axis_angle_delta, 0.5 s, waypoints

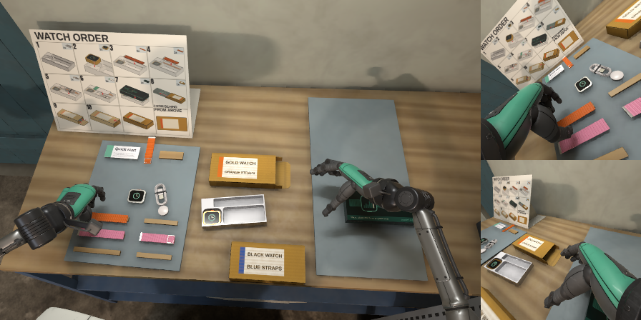R 532 -317 109, -14 62 -77, 98 20 -1, 95, tips 15 -8 124, 21 101 125, 4 102 125, -12 102 122, -28 99 105. L 470 242 64, 2 -1 -100, -100 4 -2, 35, tips 15 -12 124, 15 -81 126, 7 -44 74, -10 -40 66, -21 -39 60. Base. Camera 186 -154 907, 47 4 -88, 6 -100 -2

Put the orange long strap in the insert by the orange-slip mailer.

right position: 0.0 0.0 0.0; gripper: 9.4; thumb: 0.0 0.0 0.0; index: 0.0 0.0 0.0; middle: 0.0 0.1 0.0; ring: 0.0 0.1 0.0; little: -0.1 0.2 -0.1
left position: -0.2 -0.1 -1.4; rotation: 0.79 0.59 0.15 0.4; gripper: 1.9; thumb: 0.0 -1.1 0.0; index: 0.0 1.2 0.0; middle: 0.0 0.0 -0.1; ring: 0.0 0.0 0.0; little: 0.0 0.0 0.0
base: 0.0 0.0 0.0
